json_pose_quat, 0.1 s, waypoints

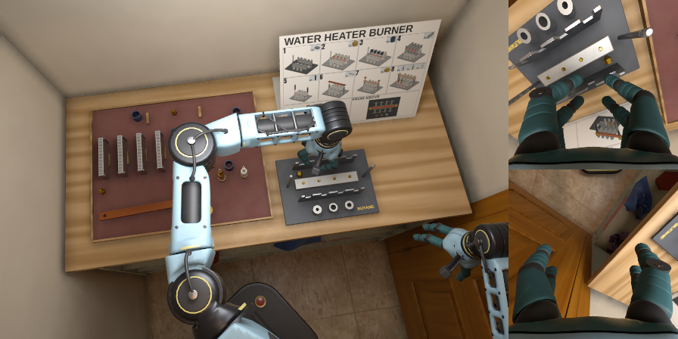R 547 -77 135, 0 0 -100, 0 100 0, 112, tips 19 -66 131, 19 66 131, -19 66 131, -19 -66 131. L 505 302 113, -3 -3 -100, -45 89 -2, 28, tips 19 22 131, 19 -22 131, -19 -22 131, -19 22 131. Base. Camera 150 175 1077, 21 22 -95, 73 -68 0
{"right": {"position": [0.547, -0.077, 0.135], "rotation": [0.001, 0.000, -1.000, 0.000], "gripper": 0.112, "thumb": [0.019, -0.066, 0.131], "index": [0.019, 0.066, 0.131], "middle": [-0.019, 0.066, 0.131], "ring": [-0.019, -0.066, 0.131]}, "left": {"position": [0.505, 0.302, 0.113], "rotation": [0.016, 0.232, -0.972, 0.012], "gripper": 0.028, "thumb": [0.019, 0.022, 0.131], "index": [0.019, -0.022, 0.131], "middle": [-0.019, -0.022, 0.131], "ring": [-0.019, 0.022, 0.131]}, "base": [0.000, 0.000, 0.000]}

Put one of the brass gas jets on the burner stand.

{"left": {"position": [0.478, 0.333, 0.094], "rotation": [-0.004, 0.429, -0.903, -0.003]}}
